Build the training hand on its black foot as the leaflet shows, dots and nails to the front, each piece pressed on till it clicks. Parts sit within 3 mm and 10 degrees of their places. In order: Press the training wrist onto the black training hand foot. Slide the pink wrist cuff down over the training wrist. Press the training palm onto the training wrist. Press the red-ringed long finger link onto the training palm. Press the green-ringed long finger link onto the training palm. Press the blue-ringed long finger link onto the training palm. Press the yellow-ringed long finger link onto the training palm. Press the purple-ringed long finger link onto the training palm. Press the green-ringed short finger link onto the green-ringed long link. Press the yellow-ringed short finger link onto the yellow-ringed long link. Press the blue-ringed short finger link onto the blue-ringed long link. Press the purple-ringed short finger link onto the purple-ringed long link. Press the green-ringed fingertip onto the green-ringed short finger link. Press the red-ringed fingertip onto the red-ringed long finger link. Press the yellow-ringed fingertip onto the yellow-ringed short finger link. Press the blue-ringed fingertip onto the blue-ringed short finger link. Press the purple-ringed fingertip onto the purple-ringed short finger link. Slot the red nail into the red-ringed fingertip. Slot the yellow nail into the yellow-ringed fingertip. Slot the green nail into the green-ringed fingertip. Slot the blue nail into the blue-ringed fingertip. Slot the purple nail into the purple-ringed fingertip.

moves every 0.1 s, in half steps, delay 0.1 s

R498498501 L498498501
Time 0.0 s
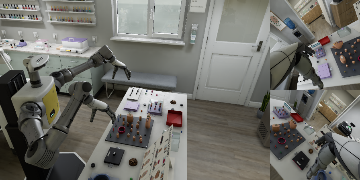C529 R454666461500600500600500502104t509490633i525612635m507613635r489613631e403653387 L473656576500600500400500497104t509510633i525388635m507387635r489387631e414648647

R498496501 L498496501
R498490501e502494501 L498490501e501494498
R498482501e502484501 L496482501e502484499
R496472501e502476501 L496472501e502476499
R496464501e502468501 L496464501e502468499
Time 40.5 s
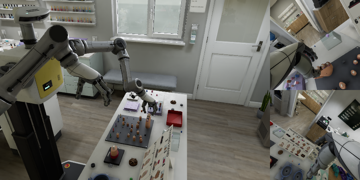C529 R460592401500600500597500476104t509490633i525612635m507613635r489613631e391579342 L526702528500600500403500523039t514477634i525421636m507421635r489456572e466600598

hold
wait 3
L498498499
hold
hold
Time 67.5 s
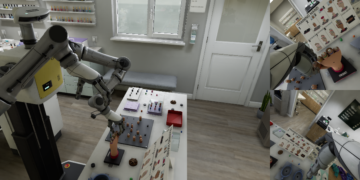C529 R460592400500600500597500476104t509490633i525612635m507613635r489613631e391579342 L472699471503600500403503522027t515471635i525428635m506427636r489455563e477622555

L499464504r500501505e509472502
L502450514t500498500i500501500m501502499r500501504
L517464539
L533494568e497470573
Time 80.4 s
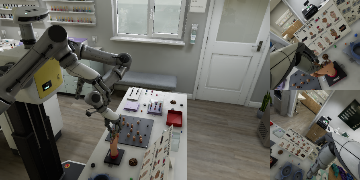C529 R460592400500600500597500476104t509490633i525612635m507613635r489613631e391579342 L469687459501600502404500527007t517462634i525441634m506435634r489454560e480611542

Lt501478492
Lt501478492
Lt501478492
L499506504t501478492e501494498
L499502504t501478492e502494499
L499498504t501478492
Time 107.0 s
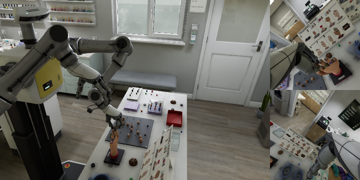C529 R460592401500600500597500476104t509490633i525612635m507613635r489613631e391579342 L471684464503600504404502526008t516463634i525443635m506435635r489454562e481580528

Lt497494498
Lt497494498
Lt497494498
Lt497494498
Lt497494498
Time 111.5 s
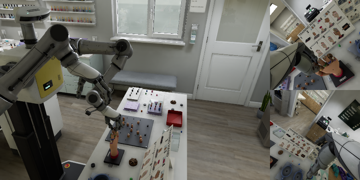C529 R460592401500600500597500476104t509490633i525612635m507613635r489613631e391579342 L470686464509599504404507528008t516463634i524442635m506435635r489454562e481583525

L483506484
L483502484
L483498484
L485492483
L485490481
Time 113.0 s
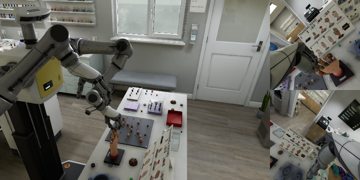C529 R461592401500600500597500476104t509490633i525612635m507613635r489613631e391579342 L470685464508600505404506528009t516463634i525440636m506435635r489454562e481583525

L484502477
L485506481498504501500e496506486
L485508483
hold
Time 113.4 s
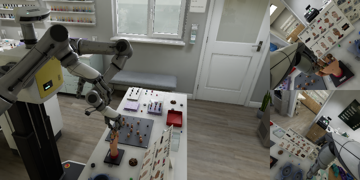C529 R460592401500600500597500476104t509490633i525612635m507613635r489613631e391579342 L470686463510599505405508529009t516463634i525441635m506435635r489454562e480583524

hold
L483506482
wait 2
L481504482
L481500482
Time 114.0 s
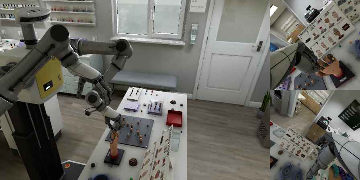C529 R461592401500600500597500476104t509490633i525612635m507613635r489613631e391579342 L470686463510599505405508529009t516463634i524441635m506435635r489454562e480583524

L483496482
L483492482
L483488482
L482488480
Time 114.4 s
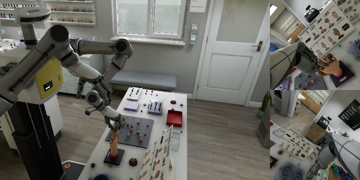C529 R461592401500600500597500476104t509490633i525612635m507613635r489613631e391579342 L470685464509599506405507529010t516463634i525439636m506435635r489454562e480582524

hold
hold
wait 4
L484492479498506501500
L482494478
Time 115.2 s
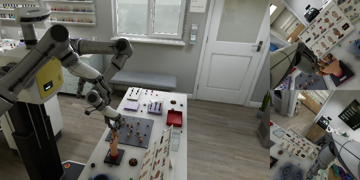C529 R461592401500600500597500476104t509490633i525612635m507613635r489613631e391579342 L470685464509599506404507529010t516463634i525438636m506435635r489454562e480582524

L482498478498506501500
L482502478
L482506480
L482506480
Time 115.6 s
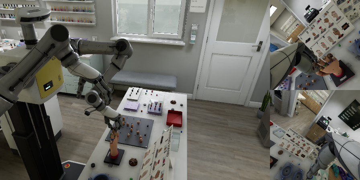C529 R461592401500600500597500476104t509490633i525612635m507613635r489613631e391579342 L470685464510599507405508529010t516463634i524439636m506435635r489454562e480583523

L482506480
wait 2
L480502480
L480500480
L480494480
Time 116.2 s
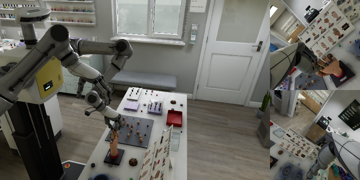C529 R461592401500600500597500476104t509490633i525612635m507613635r489613631e391579342 L470686463510599506405508529010t516463634i524439636m506435635r489454562e480583524

L482490480
L482488478
L482486478
Le497490490
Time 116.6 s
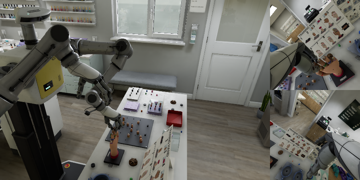C529 R461592401500600500597500476104t509490633i525612635m507613635r489613631e391579342 L470685464510599507405507529010t516463634i525438636m506435635r489454562e480582524

hold
hold
hold
hold
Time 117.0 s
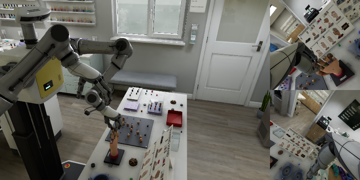C529 R461592401500600500597500476104t509490633i525612635m507613635r489613631e391579342 L470685464509599507405507529011t516463634i525437637m506435635r489454562e480581523

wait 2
L484490477498506499500
hold
L482494478
L482500478
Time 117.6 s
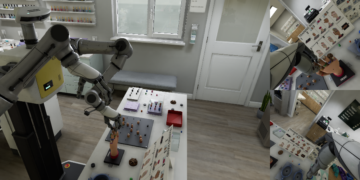C529 R461592401500600500597500476104t509490633i525612635m507613635r489613631e391579342 L470685464510599508405508530011t516463634i525437637m506435635r489454562e480581522

L482502478
L482504478
L482506478
L482506478
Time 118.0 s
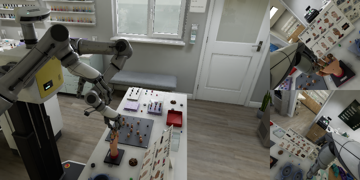C529 R460592402500600500597500476104t509490633i525612635m507613635r489613631e391579342 L470685463511599507405509530010t516463634i524438636m506435635r489454562e480582522

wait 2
L480502478
L480498478
L480494478
L480490478
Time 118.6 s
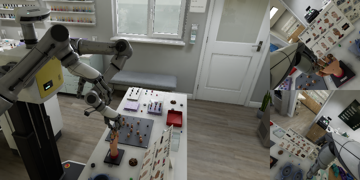C529 R461592401500600500597500476104t509490633i525612635m507613635r489613631e391579342 L470685463511599507405509530010t516463634i524438636m506435635r489454562e480582522

L480486478
L482486478
hold
hold
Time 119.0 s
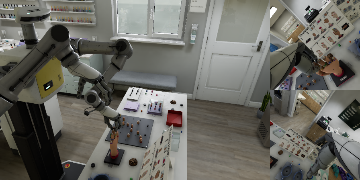C529 R461592401500600500597500476104t509490633i525612635m507613635r489613631e391579342 L470685464511599508405508530011t516463634i525437637m506435635r489454562e480582523

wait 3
L484488479
L485490481
L488492487498504501500
L490492492498502501500
L493494498498502501500e502492506
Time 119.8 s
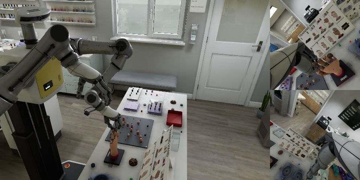C529 R460592401500600500597500476104t509490633i525612635m507613635r489613631e391579342 L470685464511599508405508529011t516463634i525436637m506435635r489454562e480582523

L496494501500502500500e502492506
L496490501e502490506
L494486500
L494486500
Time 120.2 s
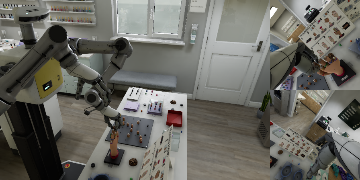C529 R460592400500600500597500476104t509490633i525612635m507613635r489613631e391579342 L470683464511599509405508529010t516463634i526438636m506435635r489454562e480580523

hold
hold
Lt501493498i500501500m500506498
hold
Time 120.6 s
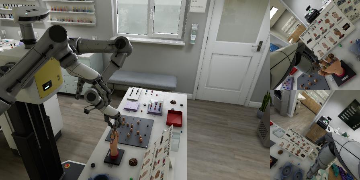C529 R460592400500600500597500476104t509490633i525612635m507613635r489613631e391579342 L470682464511599508405508530008t516463634i525442635m506435635r489454562e480579524

L496500501
hold
hold
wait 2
L498500507
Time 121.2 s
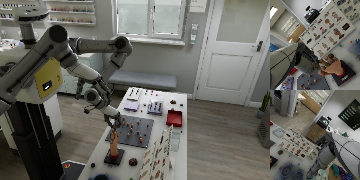C529 R460592400500600500597500476104t509490633i525612635m507613635r489613631e391579342 L470682465511599508405508530008t516463634i526441635m507435636r489454562e480579524

L501502518
L509506547t501494499i500501500e511518555
L518514574t501496499r500501501e517534595
L521538577498500499500t501495499r500501502e515564602
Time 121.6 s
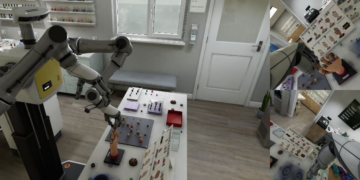C529 R460592400500600500597500476104t509490633i525612635m507613635r489613631e391579342 L471683470511599508405508530008t516463634i526442635m507435636r489454562e482582535

L518562566i499503499m500505498e505588590
L511584549t501493499e497608573
L506594538t501493498m500506498r500500499e489606551
L504604532e484604548
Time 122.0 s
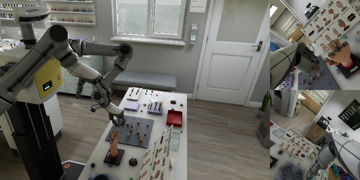C529 R460592401500600500597500476104t509490633i525612635m507613635r489613631e391579342 L474697483511599508405508530008t516463634i525443635m507435636r489455563e482602550

L506606530498502499500e476602544
L506602530e473594538
L505590528498500499500e469588539
L503562520e475564530
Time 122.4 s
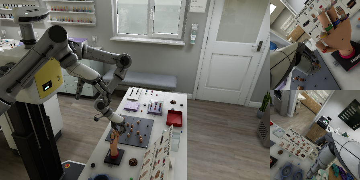C529 R460592400500600500597500476104t509490633i525612635m507613635r489613631e391579342 L476718488512599507405509531008t516463634i525443635m507435636r489455562e477621558

L501534512498500499500
L501514504
L498512501
L498514501
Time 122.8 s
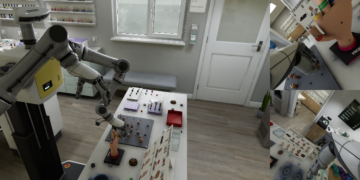C529 R460592400500600500597500476104t509490633i525612635m507613635r489613631e391579342 L476725490512599507405509531008t516463634i525443635m507435636r489455562e474626560

L498516501
L498512501
L498506501
hold
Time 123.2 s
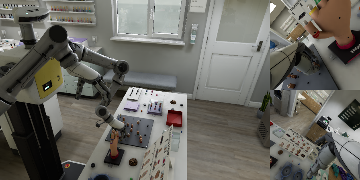C529 R460592400500600500597500476104t509490633i525612635m507613635r489613631e391579342 L477728490512599507405510530008t516463634i525443635m507435636r489455562e474628560

hold
hold
Lt500497499i500501500m500503499
Lt500499500i500499500m500501500
Lt500501500m500499500
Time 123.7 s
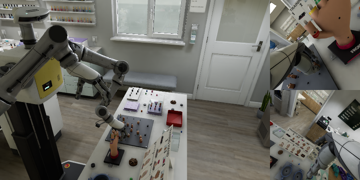C529 R460592400500600500597500476104t509490633i525612635m507613635r489613631e391579342 L477728490512599507405510530008t516463634i525443635m507435636r489455562e474628560

Lm500499500
Lt500501500i500498500m500499500
L499500502t500501500m500499500
Lt499505500i500494500m500495500
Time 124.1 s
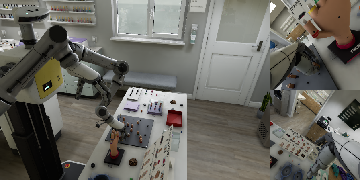C529 R460592400500600500597500476104t509490633i525612635m507613635r489613631e391579342 L476729490512599507405510530011t516465634i525441635m507433636r489455562e474629560

Lt499508500i500488500m500493499r500501504
Li500488500m500495499r500501506
Lt499503500m500498499r500501506
Lt500499500r500501505
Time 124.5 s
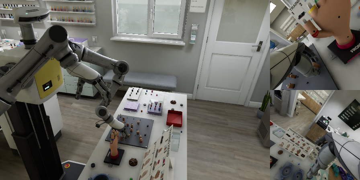C529 R460592400500600500597500476104t509490633i525612635m507613635r489613631e391579342 L476729490512599507405510530027t515472634i525430635m507427635r489456567e474629560

Lt500499500
L499496502r500500502
L499492502r500500501
L499478502e508482498
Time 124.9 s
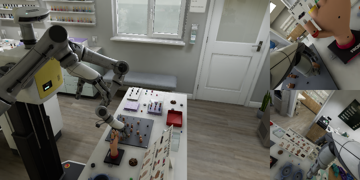C529 R460592400500600500597500476104t509490633i525612635m507613635r489613631e391579342 L476728490512599507405510530027t515471634i525428635m507427635r489456571e474628560

L499458502500498500500e513468501
L501450502499490502500i500499500e510470508
L503456503493478506500t500495499i500501500m500502499r500500499e506480513
L504472507490466511500t500499500i501500500m500501500r500500501e500494515
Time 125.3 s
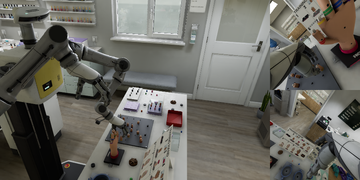C529 R460592400500600500597500476104t509490633i525612635m507613635r489613631e391579342 L477721490511599506404509526027t515471634i525428635m507427635r489457571e475624561

L506486509489456513500t500499500r500500501e495506512
L505496509491460513500t500496499i500502500m500502500r500500498e494512508
L503498505494474508500t500501500i500500501m500501500r499500500
L501498502499488502500t500499500i499501500r500500499
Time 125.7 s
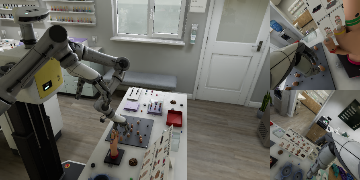C529 R460592400500600500597500476104t509490633i525612635m507613635r489613631e391579342 L478718491500600500400500497022t516467633i526429635m507430635r489457570e474625564

L498498501500496500500t500495499i499502499m500502499r500500498
Lt500501501i500501500m500500501r500500501
L499498502
Li501499501m500499501r500500502
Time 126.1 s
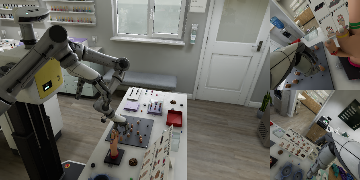C529 R460592400500600500597500476104t509490633i525612635m507613635r489613631e391579342 L478718491500600500400500495022t516468634i525430635m507430635r489457571e474625564

hold
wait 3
L498502501
L496508501
L494522502
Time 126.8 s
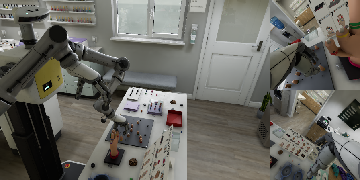C529 R460592400500600500597500476104t509490633i525612635m507613635r489613631e391579342 L478719491500600500400500495023t515469634i526429636m507430635r489457571e474626564

L495536503
L497538503e492522492
L498532501e495514491
L498520501
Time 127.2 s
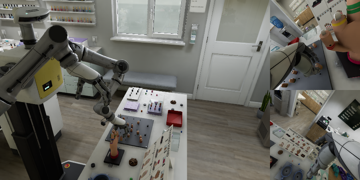C529 R460592400500600500597500476104t509490633i525612635m507613635r489613631e391579342 L477725491500600500400500495023t515469634i526430636m507430635r489457571e473630562

hold
L499500502
Lt500497500i500503500m500502500
Lt501494500i500506500m500505500
Li500507500m500505500
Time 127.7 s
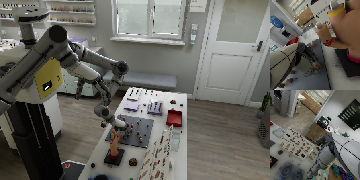C529 R460592400500600500597500476104t509490633i525612635m507613635r489613631e391579342 L477727491500600500400500495021t515468634i526431636m507430636r489457571e472631562

Lt501495500i500507500m500506500
Lt501495500i500507500m500506500
Lt500500499i499507500m500501500
Lt500497499i499503499m500502499
